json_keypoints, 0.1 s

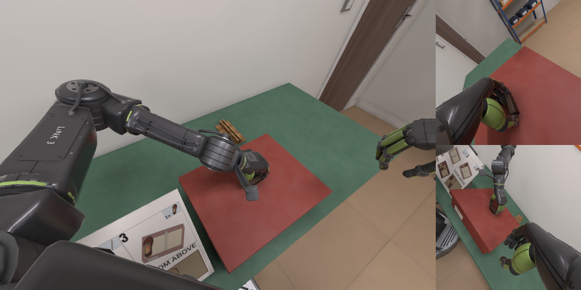R 388 -300 311, 0 0 -100, 34 94 0, 26, tips 15 26 124, 21 67 125, 4 67 125, -13 68 121, -28 70 109. L 383 -19 140, 2 -3 -100, -69 72 -4, 36, tips 16 -20 125, 21 -79 126, 4 -64 123, -13 -66 121, -28 -67 109. Base. Head 14 49. Camera 98 17 622, 63 16 -76, 25 -97 0
{"right": {"points": [388.2, -299.7, 430.8, 380.0, -321.6, 310.9, 395.6, -278.6, 310.7], "thumb": [14.9, 26.4, 124.0], "index": [20.9, 67.5, 125.2], "middle": [4.4, 67.0, 125.3], "ring": [-12.9, 67.8, 121.3], "little": [-27.5, 69.7, 109.3]}, "left": {"points": [380.4, -15.4, 259.6, 364.0, 0.9, 138.5, 402.7, -39.9, 140.8], "thumb": [16.0, -20.3, 124.6], "index": [21.2, -79.4, 126.2], "middle": [4.1, -63.8, 123.4], "ring": [-12.5, -65.5, 121.3], "little": [-27.5, -67.5, 109.0]}, "base": [0.0, 0.0, 0.000], "head": [0.249, 0.860]}

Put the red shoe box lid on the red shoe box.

{"right": {"points": [388.0, -299.0, 430.9, 379.8, -321.5, 311.0, 395.6, -277.9, 310.7], "thumb": [14.9, 26.3, 124.0], "index": [21.0, 67.3, 125.1], "little": [-28.0, 70.0, 109.3]}, "left": {"points": [381.3, -15.1, 247.6, 370.0, -4.3, 126.8, 398.3, -34.4, 128.5], "thumb": [19.8, -46.4, 117.5], "index": [20.5, -52.8, 120.2], "middle": [4.0, -63.7, 123.4], "little": [-27.6, -67.3, 109.0]}, "base": [0.0, -0.1, 0.000]}
